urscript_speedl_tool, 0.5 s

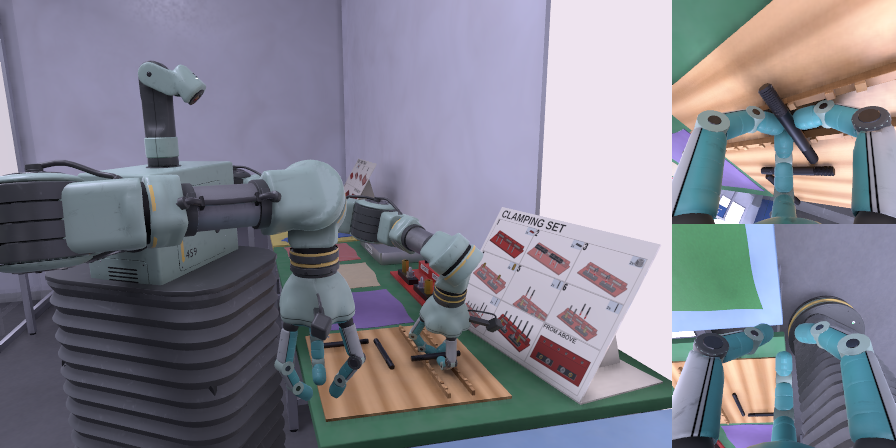R -30 326 577, 1 100 0, -91 1 41, 25, tips 0 -21 147, 18 11 147, -18 10 147. L 190 470 920, -6 95 32, 15 33 -93, 9, tips 0 18 132, 6 -5 132, -10 -6 131. Base. Camera 486, -1 20 98, 100 3 0

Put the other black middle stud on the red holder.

speedl(in_tool([0.000, 0.000, 0.000, 0.00, 0.00, 0.00]), a=5) # right
rq_move(209) # right
set_thumb([0.000, 0.000, 0.000]) # right
set_index([0.000, 0.000, 0.000]) # right
set_middle([0.000, 0.000, 0.000]) # right
speedl(in_tool([-0.002, -0.006, -0.017, 0.00, 0.00, 0.00]), a=5) # left
rq_move(255) # left
set_thumb([0.000, 0.000, 0.000]) # left
set_index([0.000, 0.000, 0.000]) # left
set_middle([-0.003, 0.001, 0.000]) # left
set_base([0.000, 0.000, 0.000])
